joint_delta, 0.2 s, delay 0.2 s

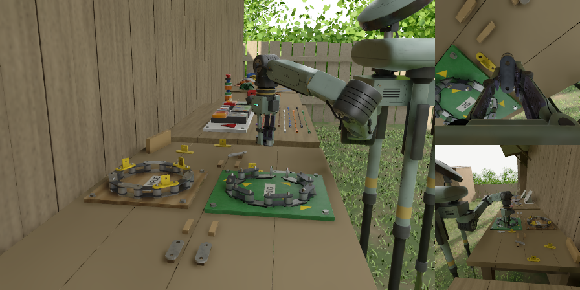R joints -74 109 61 126 57 99 -10, 550 19 103, 0 -1 -100, -77 -64 0, 24. Torso joints 576. Base. Camera 705 1310 412, 0 -97 -25, -100 0 0

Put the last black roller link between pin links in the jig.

R324467490499521536463491 B500500500
